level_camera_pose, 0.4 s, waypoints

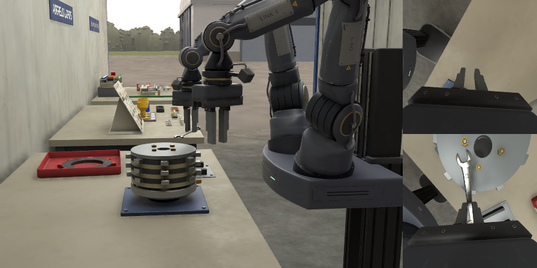R -32 256 1514, 1 100 0, -93 1 38, 12. L 36 202 1064, 0 100 0, -80 0 -60, 21. Base. Camera 1289, 0 18 98, 100 0 0
R492564629501600500407501538012 L509550516500600500420500440021 B500500500

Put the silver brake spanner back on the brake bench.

R482564615501600500409501459000
